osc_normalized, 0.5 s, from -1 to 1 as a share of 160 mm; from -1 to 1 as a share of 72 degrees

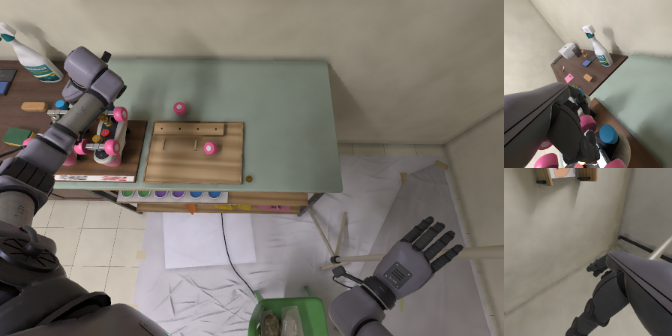R 443 -256 299, 75 -49 -44, 58 16 80, 96, tips 15 -12 123, 26 105 124, 5 106 125, -16 106 122, -40 102 103. L 344 728 188, 0 -1 -100, 35 -94 1, 17, tips 16 -24 108, 23 -69 109, 5 -44 74, -11 -40 66, -27 -37 59. Base. Head 33 69. Camera 207 30 869, 30 20 -93, 54 -84 0

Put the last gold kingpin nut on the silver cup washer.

[0.000, 0.000, 0.000, 0.000, 0.000, 0.000, -1.00, 0.000, 0.000, 0.000, 0.000, 0.000, 0.000, 0.000, 0.000, 0.000, 0.000, 0.000, 0.000, 0.000, 0.000, 0.000, 0.000, 0.000, 0.000, 0.000, 0.000, 0.000, 0.63, 0.000, 0.000, 0.000, 0.000, 0.000, 0.000, 0.000, 0.000, 0.000, 0.000, 0.000, 0.000, 0.000, 0.000, 0.000, -0.545, 0.029, -0.170, 0.000, 0.000]
